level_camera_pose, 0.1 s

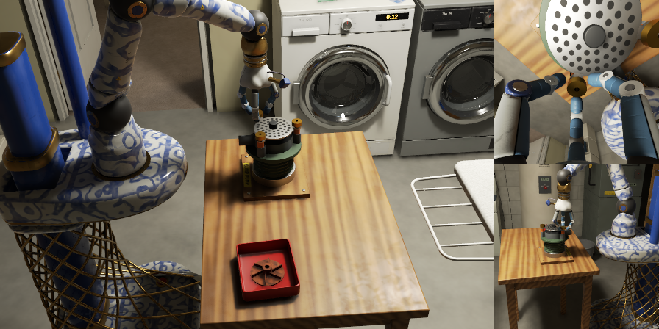R -6 795 1277, 0 100 -1, -91 0 -41, 34, tips 0 -25 146, 22 13 147, -22 12 146. Base. Camera 1784, -3 61 79, 100 4 0
R498699569500600499409500459034t500500500i500500500m500500500 B500500500

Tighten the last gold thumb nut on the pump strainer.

R499699569500600499421500439034t500501500
